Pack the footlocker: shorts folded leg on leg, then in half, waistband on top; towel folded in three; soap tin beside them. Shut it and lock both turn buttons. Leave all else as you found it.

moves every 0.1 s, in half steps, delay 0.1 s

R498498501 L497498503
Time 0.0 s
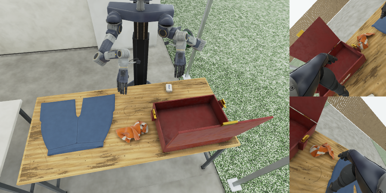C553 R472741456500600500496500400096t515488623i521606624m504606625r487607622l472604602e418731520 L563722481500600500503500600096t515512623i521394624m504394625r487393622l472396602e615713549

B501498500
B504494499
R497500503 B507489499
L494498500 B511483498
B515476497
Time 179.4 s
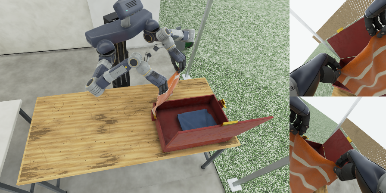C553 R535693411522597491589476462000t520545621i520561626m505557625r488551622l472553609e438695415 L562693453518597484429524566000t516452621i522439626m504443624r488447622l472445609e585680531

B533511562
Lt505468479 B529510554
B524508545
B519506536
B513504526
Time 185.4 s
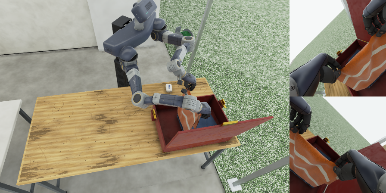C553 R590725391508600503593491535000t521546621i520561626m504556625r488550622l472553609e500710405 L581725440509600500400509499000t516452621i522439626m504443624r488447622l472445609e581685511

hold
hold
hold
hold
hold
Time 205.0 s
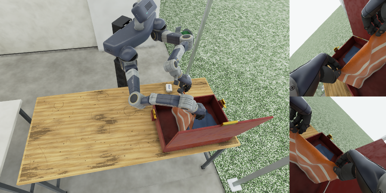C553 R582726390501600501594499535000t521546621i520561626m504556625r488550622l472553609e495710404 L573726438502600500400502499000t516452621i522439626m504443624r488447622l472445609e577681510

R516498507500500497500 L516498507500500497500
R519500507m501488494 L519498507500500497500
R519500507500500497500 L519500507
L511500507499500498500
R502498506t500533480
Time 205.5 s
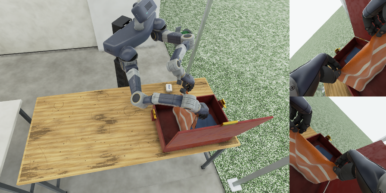C553 R587726391503600501594497535000t522545621i522560626m505556625r488550622l472553609e499709405 L578726439503600500400503499000t516452621i522439626m504443624r488447622l472445609e579681512

hold
Rl501499500
Ri497470487r500499500
hold
Rt500533479
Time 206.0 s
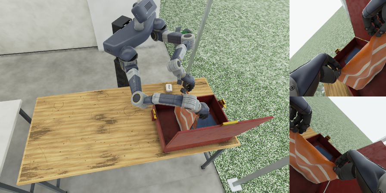C553 R587726391503600501594496535000t522546622i522561627m505556625r488550622l473552609e499710405 L578726440504600500400504499000t516452621i522439626m504443624r488447622l472445609e580681512

Rm500487494l500499500
hold
Ri497470486
Rt500534478r500499500
hold
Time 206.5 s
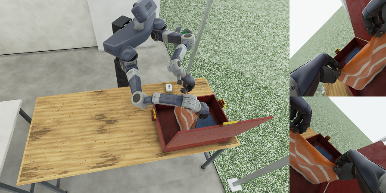C553 R587726391503600501594496535000t522545622i522560627m503555626r488549622l473551609e499710405 L578726440504600500400504499000t516452621i522439626m504443624r488447622l472445609e580681512

hold
hold
hold
hold
hold
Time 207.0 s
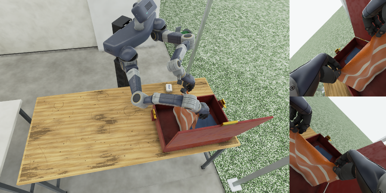C553 R587726391503600501594496535000t522545622i522560627m503555626r488549622l473551609e499710405 L578726440504600500400504499000t516452621i522439626m504443624r488447622l472445609e580681512

hold
hold
hold
hold
hold
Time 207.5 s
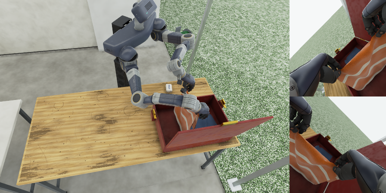C553 R587726391503600501594496535000t522545622i522560627m503555626r488549622l473551609e499710405 L578726440504600500400504499000t516452621i522439626m504443624r488447622l472445609e580681512

hold
hold
R497504503 L497504503
R494508502 L494510502
R491510502 L491512502
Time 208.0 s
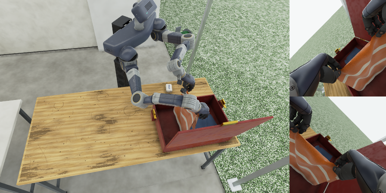C553 R587727391503600501594496535000t522545622i522560627m503555626r488549622l473551609e499710405 L578726439504600500400504499000t516452621i522439626m504443624r488447622l472445609e580681512

R490510501 L491510502
R488510502 L488510502
R486510502498500501500 L487510500500500503500
R484510500498500504500 L484510500
R484510500 L483510501
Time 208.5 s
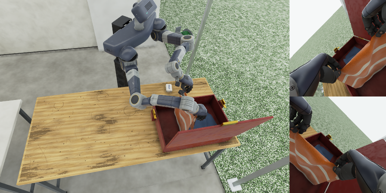C553 R584730390503600501594497535000t522545622i522560627m503555626r488549622l473551609e496713405 L575730439503600500400503499000t516452621i522439626m504443624r488447622l472445609e579683511

R483508501 L483508501
R483508501e486502496 L484508500
R484506500 L484508500e491500492
R486506502 L486508502
R484506500 L486506502
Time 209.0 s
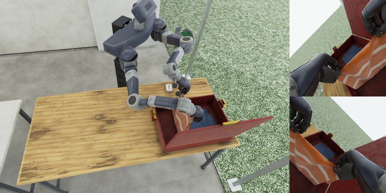C553 R580733389502600501594498535000t522545622i522560627m503555626r488549622l473551609e492714404 L571733438502600500400502499000t516452621i522439626m504443624r488447622l472445609e577685509

R484508500 L484508500
R484508500 L484510500500500503500
R483510499 L484510500
R482510500500500503500 L482510500
R482512500 L482512500
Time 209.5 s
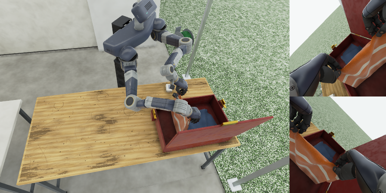C553 R576736388502600501594498535000t522545622i522560627m503555626r488549622l473551609e488717404 L567735437501600500400501499000t516452621i522439626m504443624r488447622l472445609e576686507

R482512500 L482514500
R480512501498500501500 L482514500500498503500
R480514501 L482512500
R482514500t500535478 L482512500
R483514499 L480514498
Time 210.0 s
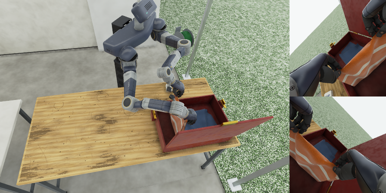C553 R572739388500600500594500535000t522545622i522560627m503555626r488549622l473551609e484720404 L563739437500600500400500498000t516452621i522439626m504443624r488447622l472445609e573689505

R482514500 L482516500
R480514498 L482516500
R483514499 L483514499
R490508501 L490508501
hold
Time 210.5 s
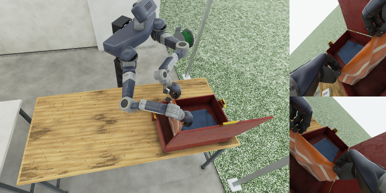C553 R566744387500600500594500535000t522545622i522560627m503555626r488549622l473551609e480724405 L557744435500600500400500499000t516452621i522439626m504443624r488447622l472445609e570691502

L498500504
hold
hold
hold
hold
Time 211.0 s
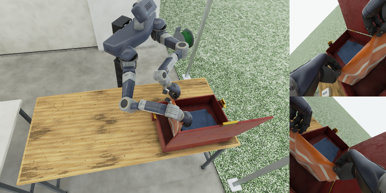C553 R566744387500600500594500535000t522545622i522560627m503555626r488549622l473551609e480724405 L557744435500600500400500499000t516452621i522439626m504443624r488447622l472445609e570692502

hold
hold
hold
hold
L500498503
